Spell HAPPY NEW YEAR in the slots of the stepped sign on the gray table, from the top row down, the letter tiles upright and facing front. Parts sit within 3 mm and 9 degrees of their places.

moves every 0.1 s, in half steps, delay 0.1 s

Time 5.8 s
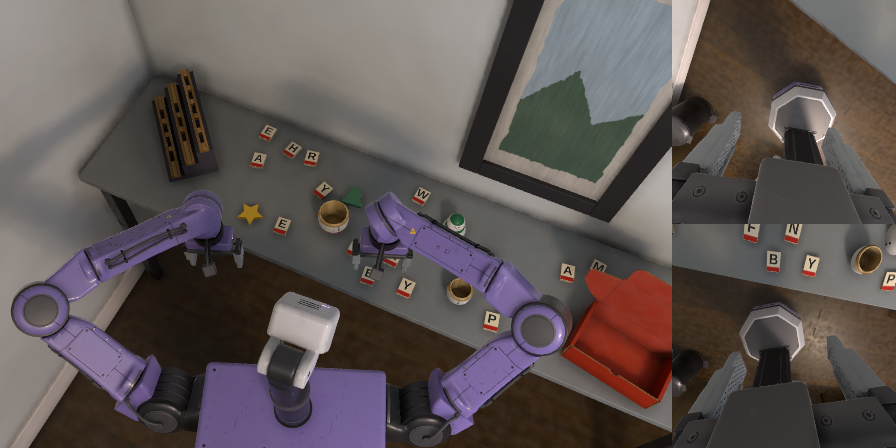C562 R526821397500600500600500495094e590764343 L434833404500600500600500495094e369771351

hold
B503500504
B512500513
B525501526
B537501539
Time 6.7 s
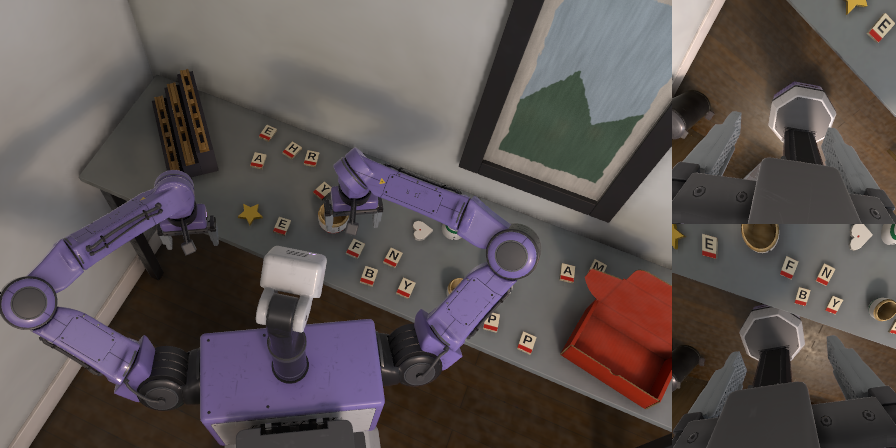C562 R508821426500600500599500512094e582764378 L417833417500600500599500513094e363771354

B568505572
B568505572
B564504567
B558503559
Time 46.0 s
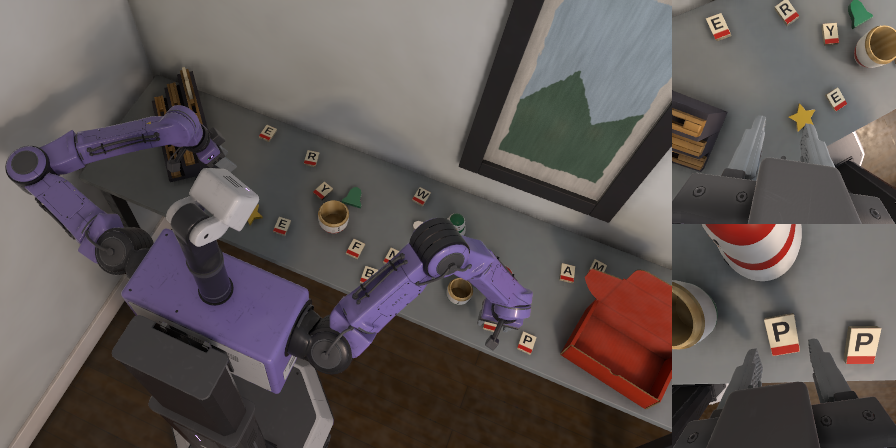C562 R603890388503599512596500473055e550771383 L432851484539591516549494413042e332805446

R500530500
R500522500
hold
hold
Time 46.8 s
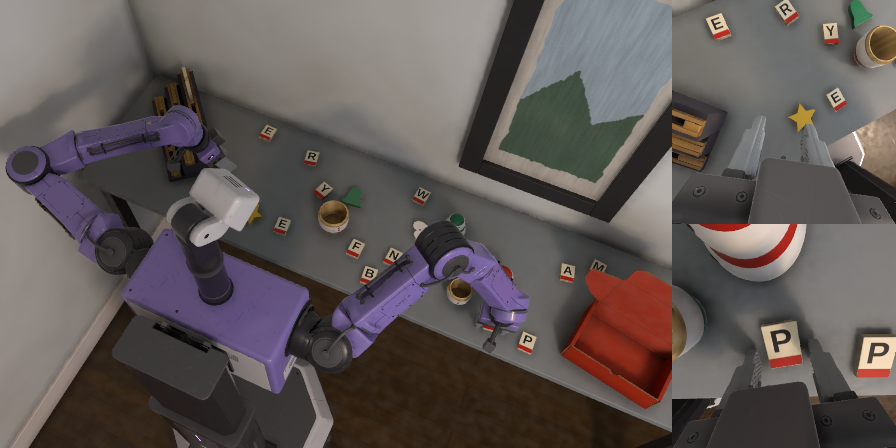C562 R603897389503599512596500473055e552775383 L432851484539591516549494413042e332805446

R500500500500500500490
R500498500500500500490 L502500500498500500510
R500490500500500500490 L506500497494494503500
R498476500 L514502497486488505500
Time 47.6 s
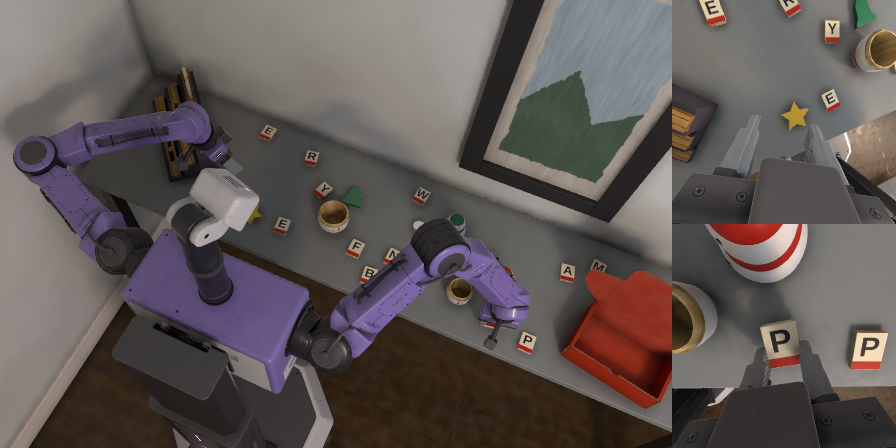C562 R603892389504599512597500474035e549770383 L435852483534593511556489418052e338801452

R414418548504482502500e412432504 L576512477463470514500
R403430557504480502500e408438505 L578514476463470516500
R393444562506480501500e408446501 L578514476463468516500
R390454565506480501500 L578514476465468513500
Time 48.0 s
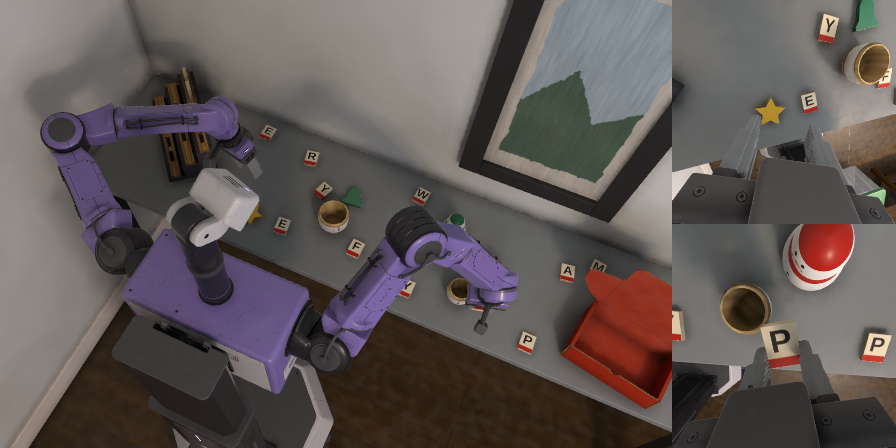C562 R590876397502599515599500485035e535758383 L448854479525597494572477435052e354792461

R388462565506480501500 L578512476465468513500
R386466567506480501500 L578512476463468514500e595498527
R384472567504480502500 L578514476463468514500
R382478569504480504500 L578516476463470514500
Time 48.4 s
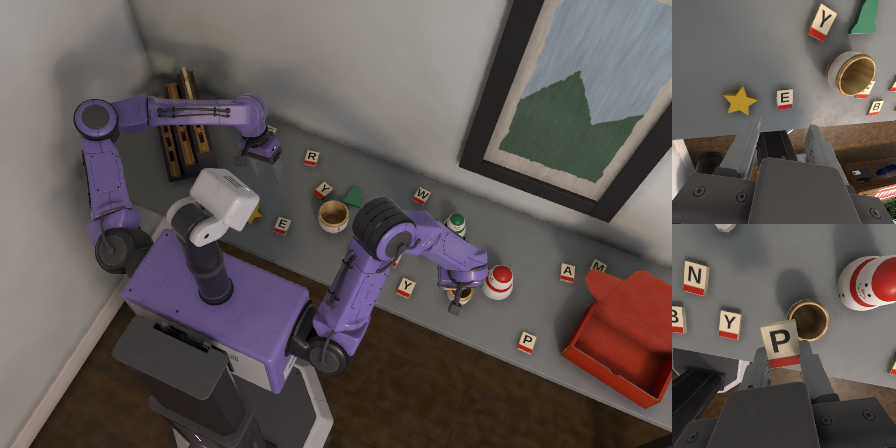C562 R572869407501598519600500496035e520751382 L461856476518596478585473455052e371789467

R382482569504480504500e425484495 L578514474465470513500
R382486571506480503500e431488495 L576514475465470513500
R382490571506480501500e435492496 L576514475465468513500
R382496571506480501500e441496496 L576516475463468514500
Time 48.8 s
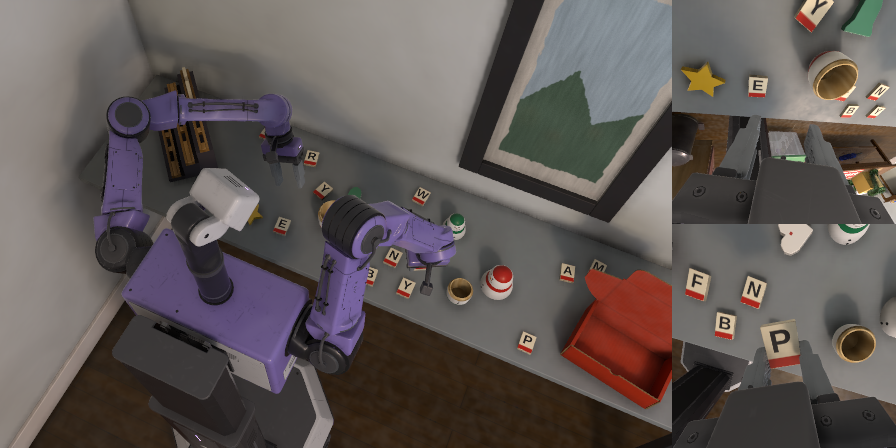C562 R553866419498598521600501507035e506748381 L474859471516591461594474477052e387791470

R382502571506482501500e459496494 L576516475463468514500
R382506573506480503500e477498494 L576516475463468514500
R382512573506480503500e498498500 L576516473465468513500
R386518573506480501500e511504509 L576518473465468513500
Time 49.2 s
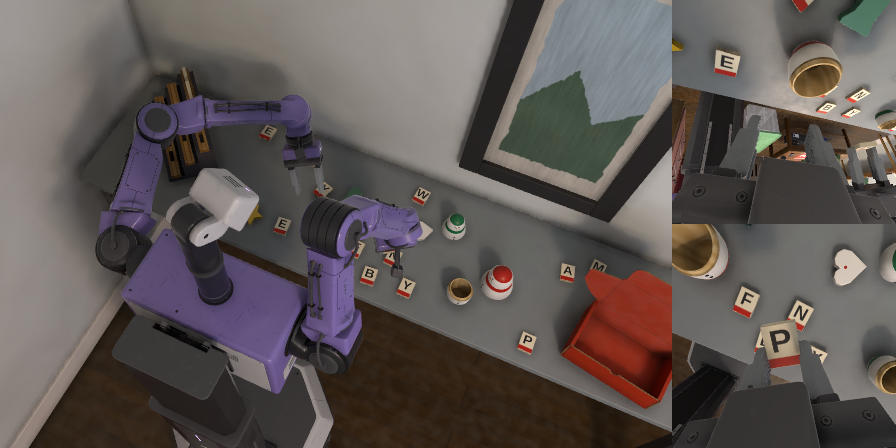C562 R533866431495597523598500518035e498747381 L487861467517582445598479500052e401796470

R398528568506480501500e524510522 L576520471463468514500
R414536562508482501500e527518534 L574520471463468514500
R438538546506484503500 L565520470465470513500
R463534530506486501500 L555520471469472511500
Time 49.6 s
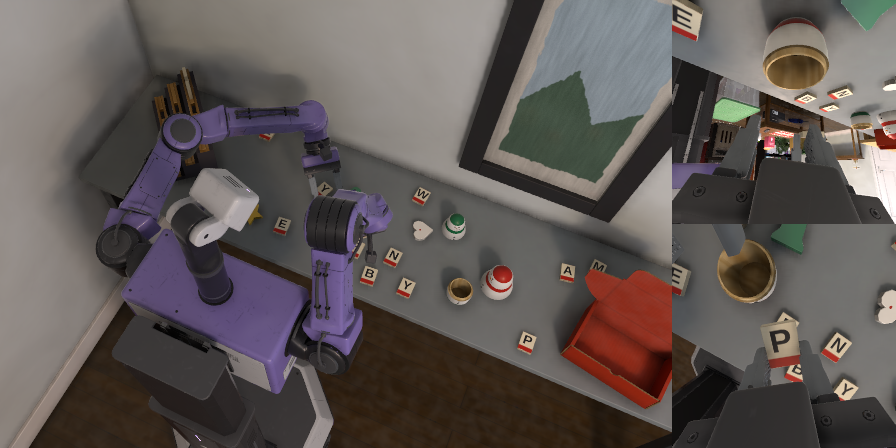C562 R516870442493596526596500529035e500748384 L499865463522570432597490521052e413804468

R483520516 L538518474477478508500
R493510507 L522514480
L509508487494494503500
L503504494498498500500
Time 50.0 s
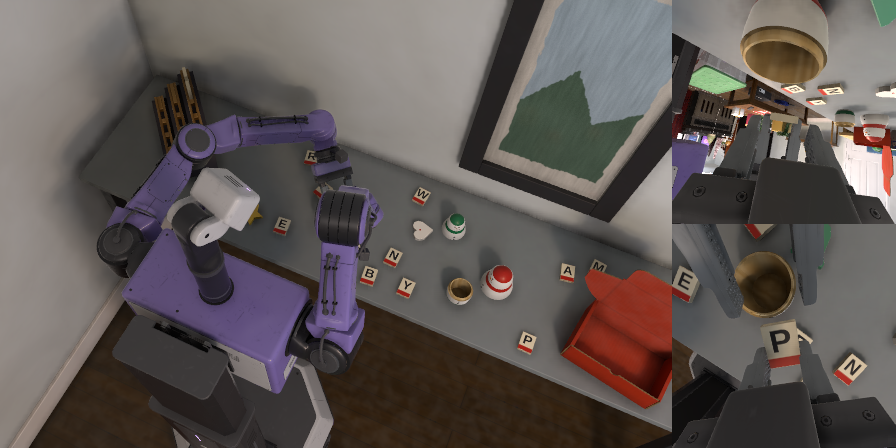C562 R512874446490596527594499535035e503751387 L507868458528561426594500535052e418810467

L500502498
hold
hold
L503508490
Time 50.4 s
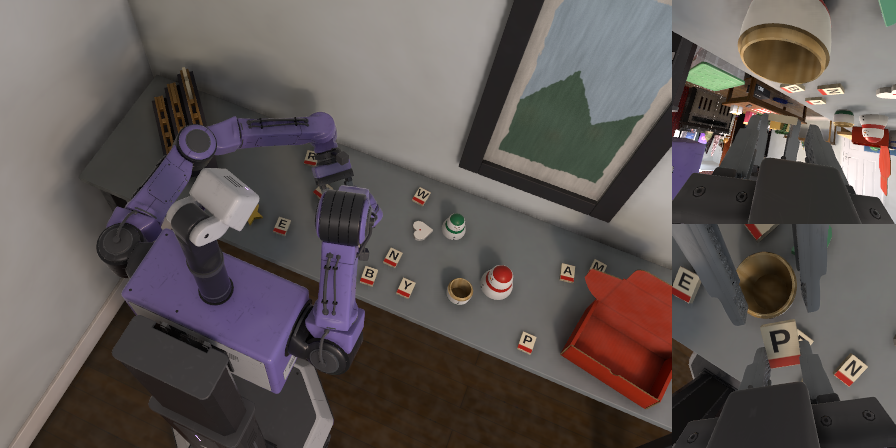C562 R512874446490596528594499535035e503751388 L507868457528560425593500536052e418811467

L506514477500502498500
L509522469
L509522469
L508518475
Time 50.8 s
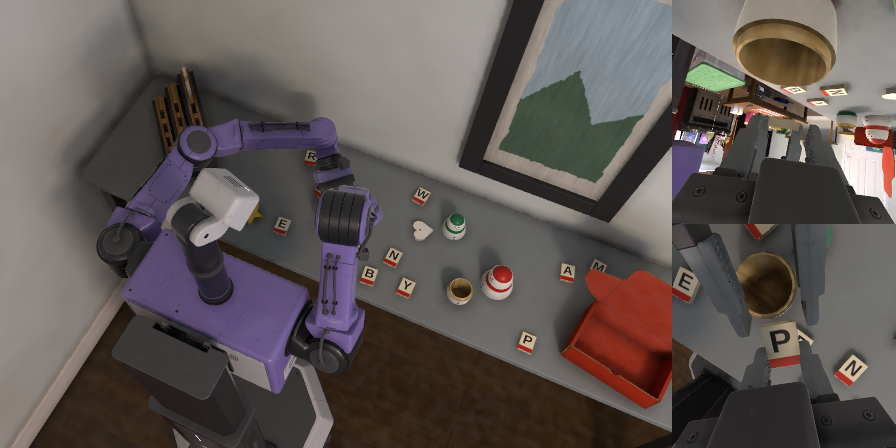C562 R512874446490596528594499535035e503751388 L509871454528560425594500535052e419811466

L504512484
hold
hold
hold
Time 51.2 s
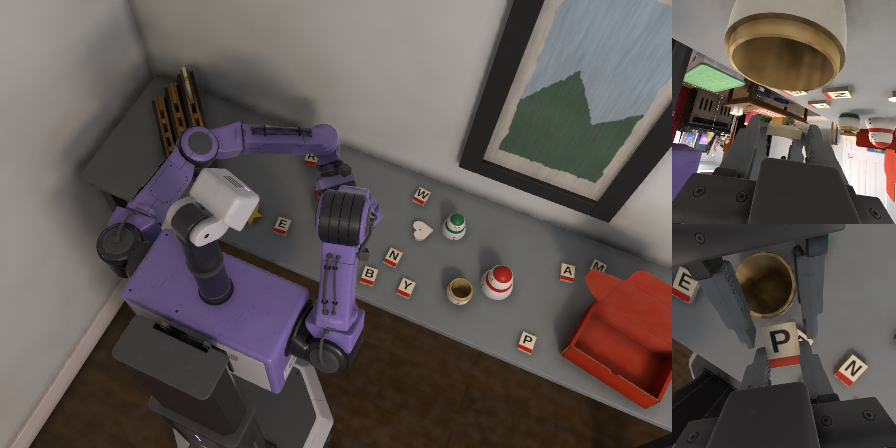C562 R512874446490596528594499535035e503751388 L509873451528560425594500535052e419812466

L500500498500500500460
L500500498500500500460
L500500500500500500460
L500500500500500500490
R500500500500500500515 L500500500500500500490
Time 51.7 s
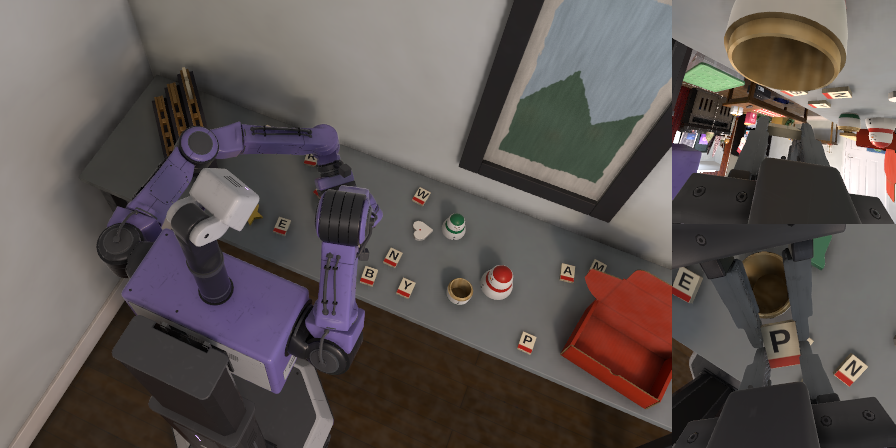C562 R511874446490596528594499535035e503751388 L509873451528560425594500535035e419812466

L500500500500500500490
hold
hold
R500498498500500500504 L500498500
